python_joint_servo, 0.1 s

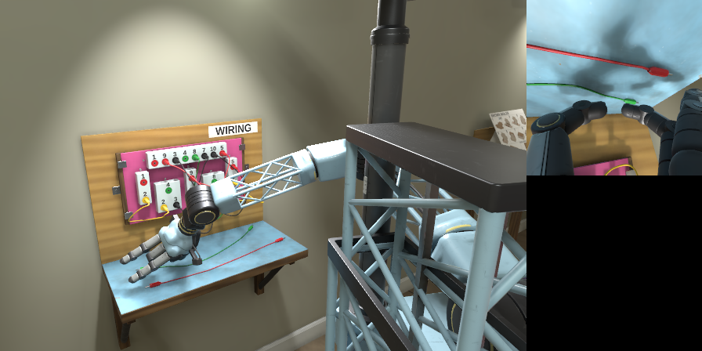R joints -86 71 74 99 -106 47 -17, -521 643 777, -45 41 -79, -80 -59 15, 21, tips 0 -23 158, 30 118 163, 0 21 160, -30 123 159. Torso joints 334. Base. Camera -369 -365 1342, 15 95 -29, 99 -16 -1
arm.servo_j([-1.494, 1.241, 1.297, 1.720, -1.856, 0.822, -0.294])
arm.gripper.move(0.021)
arm.move_thumb(0.000, -0.023, 0.158)
arm.move_index(0.030, 0.118, 0.163)
arm.move_middle(0.000, 0.021, 0.160)
arm.move_ring(-0.030, 0.123, 0.159)
torso.move(0.334)
base.move(0.000, 0.000, 0.000)

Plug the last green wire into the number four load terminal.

arm.servo_j([-1.484, 1.242, 1.310, 1.698, -1.736, 0.772, -0.536])
arm.gripper.move(0.022)
arm.move_thumb(0.000, -0.024, 0.158)
arm.move_index(0.030, 0.121, 0.160)
arm.move_middle(0.000, 0.022, 0.160)
arm.move_ring(-0.030, 0.126, 0.156)
